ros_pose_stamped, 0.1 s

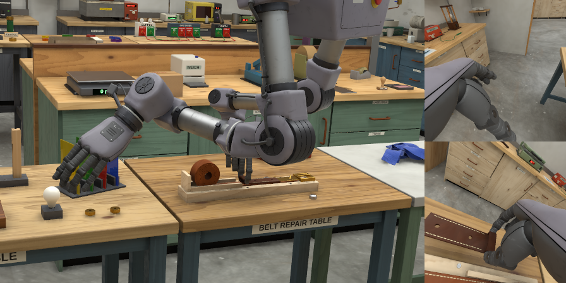R 340 -244 78, -4 -2 -100, -72 69 1, 20, tips 14 21 124, 22 67 125, 5 45 62, -12 43 55, -27 37 54. L 328 412 248, 48 9 -87, 17 -98 0, 96, tips 15 12 123, 26 -105 124, 5 -106 125, -16 -106 122, -40 -102 103. Base. Camera -664 1326 682, 56 -79 -26, -80 -59 6
right_pose: {position: {x: 0.3398, y: -0.2435, z: 0.0783}, orientation: {x: 0.393, y: -0.919, z: 0.002, w: 0.024}}
right_gripper: {position: 0.0199}
right_thumb: {thumb_x: 0.0142, thumb_y: 0.0214, thumb_z: 0.1243}
right_index: {index_x: 0.0223, index_y: 0.0675, index_z: 0.1255}
right_middle: {middle_x: 0.0050, middle_y: 0.0450, middle_z: 0.0622}
right_ring: {ring_x: -0.0118, ring_y: 0.0431, ring_z: 0.0553}
right_little: {little_x: -0.0269, little_y: 0.0365, little_z: 0.0542}
left_pose: {position: {x: 0.3280, y: 0.4122, z: 0.2475}, orientation: {x: -0.964, y: -0.084, z: -0.250, w: 0.023}}
left_gripper: {position: 0.0960}
left_thumb: {thumb_x: 0.0150, thumb_y: 0.0120, thumb_z: 0.1231}
left_index: {index_x: 0.0259, index_y: -0.1054, index_z: 0.1244}
left_middle: {middle_x: 0.0050, middle_y: -0.1062, middle_z: 0.1253}
left_ring: {ring_x: -0.0161, ring_y: -0.1064, ring_z: 0.1217}
left_little: {little_x: -0.0397, little_y: -0.1020, little_z: 0.1032}
base: {forward: 0.0000, left: 0.0000, turn_left: 0.000}

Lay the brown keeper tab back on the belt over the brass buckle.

right_pose: {position: {x: 0.3428, y: -0.2972, z: 0.0783}, orientation: {x: 0.395, y: -0.918, z: 0.003, w: 0.026}}
right_gripper: {position: 0.0044}
right_thumb: {thumb_x: 0.0191, thumb_y: 0.0459, thumb_z: 0.1180}
right_index: {index_x: 0.0203, index_y: 0.0436, index_z: 0.1165}
right_middle: {middle_x: 0.0050, middle_y: 0.0450, middle_z: 0.0621}
right_ring: {ring_x: -0.0117, ring_y: 0.0432, ring_z: 0.0552}
right_little: {little_x: -0.0275, little_y: 0.0370, little_z: 0.0536}
left_pose: {position: {x: 0.3282, y: 0.4122, z: 0.2476}, orientation: {x: -0.964, y: -0.084, z: -0.250, w: 0.023}}
